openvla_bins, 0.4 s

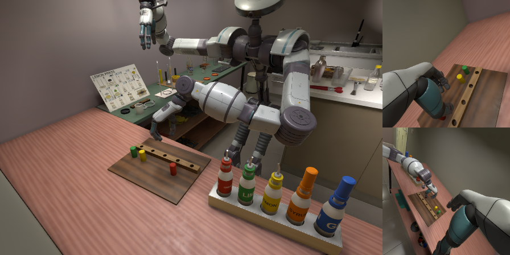R -222 -460 1079, 4 85 52, -11 52 -85, 119, tips 21 -14 152, 30 130 154, 6 130 155. L -123 33 934, 4 85 52, 91 -25 34, 39, tips 21 -29 153, 34 -87 154, 9 -88 154. Base. Camera 677, -4 -85 -52

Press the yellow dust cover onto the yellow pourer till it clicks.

128 128 128 128 128 128 255 128 128 128 128 128 128 128 128 128 56 148 146 129 129 126 83 128 128 128 128 128 128 128 128 128 128 128 128
